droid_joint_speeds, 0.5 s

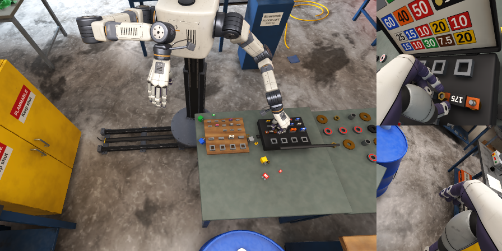R joints 113 18 -85 100 -103 94 -98, 521 18 1380, 0 0 -100, 100 0 0, 96, tips 15 -12 123, 21 106 124, 4 106 125, -13 107 122, -28 104 102. L joints -29 35 28 109 16 -66 47, 344 574 954, 1 0 -100, -60 -80 -1, 8, tips 14 -30 125, 15 -62 126, 7 -44 74, -10 -40 66, -22 -39 60. Torso joints 892. Base. Camera 1008 240 2019, -48 -14 -86, -22 98 -4

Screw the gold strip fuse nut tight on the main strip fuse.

[0.00, 0.00, 0.00, 0.00, 0.00, 0.00, 0.00, 0.00, 0.000, 0.000, 0.000, 0.000, 0.000, 0.000, 0.000, 0.000, 0.000, 0.000, 0.000, 0.000, 0.000, 0.000, 0.000, 0.00, 0.00, 0.00, 0.00, 0.00, 0.00, 0.00, 1.00, 0.001, -0.013, -0.001, 0.000, 0.001, 0.000, 0.000, 0.000, 0.000, 0.000, 0.000, 0.000, 0.000, 0.000, 0.000, 0.000, 0.000, 0.000, 0.000]
